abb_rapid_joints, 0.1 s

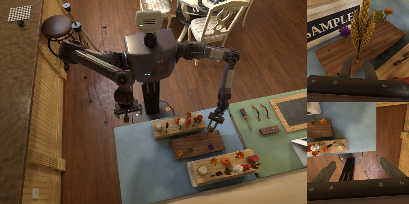R joints 160 35 -131 115 -75 51 156, 402 -184 576, 0 0 -100, 0 -100 0, 110. L joints 31 77 -88 87 8 19 -121, 441 375 121, 58 -48 -66, -64 -77 0, 28. Torso joints 908. Base. Camera 816 -113 1486, -45 7 -89, 19 98 -3
T_ROB_R: MoveAbsJ [160.1,34.8,-131.4,114.7,-75.3,50.9,155.5], vmax, fine, tool0;
T_ROB_R: g_MoveTo 110.0;
T_ROB_L: MoveAbsJ [30.6,77.2,-87.7,86.8,7.8,19.2,-121.0], vmax, fine, tool0;
T_ROB_L: g_MoveTo 27.6;
Set_torso [907.6];
Set_base [0.0,0.0,0.0];

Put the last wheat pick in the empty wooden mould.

T_ROB_R: MoveAbsJ [160.1,34.8,-131.4,114.5,-75.3,50.9,155.4], vmax, fine, tool0;
T_ROB_L: MoveAbsJ [34.2,74.2,-91.7,84.5,8.5,18.4,-120.1], vmax, fine, tool0;
